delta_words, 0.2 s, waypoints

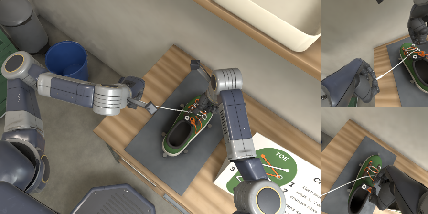R 177 829 314, -42 83 -38, 57 56 60, 5, tips 18 33 106, 18 62 108, 6 43 74, -10 40 66, -22 39 59. L -27 790 334, 7 99 -7, -32 -5 -95, 0, tips 18 -37 107, 19 -52 108, 7 -44 65, -10 -43 57, -21 -41 52. Base. Camera 1011, 6 93 37, 100 -6 0

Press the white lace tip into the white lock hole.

R left 5 up 15 near 10 tipaway 1 cw 2 open 1t500499500i500501501m500500500r500500499l500500500 L right 6 up 26 near 4 tipleft 1t501495498i501504497m500499499r500499499l500500499 B500501500
